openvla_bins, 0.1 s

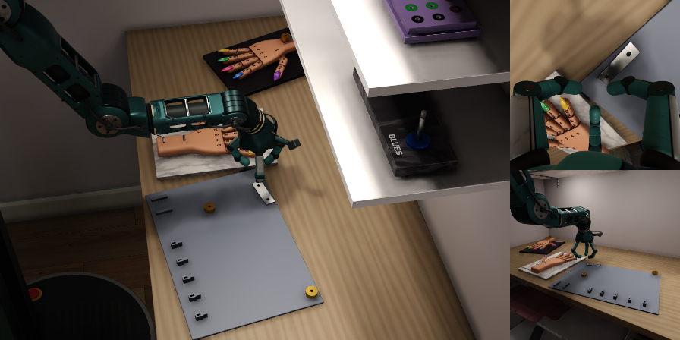R 5 -2 1877, -1 69 72, -81 41 -41, 41, tips 0 -30 138, 24 14 137, -24 14 136. Base. Camera 1389, 0 -70 -72

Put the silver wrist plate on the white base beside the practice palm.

130 136 123 129 134 134 76 128 128 128 128 128 128 128 128 128 128 128 128
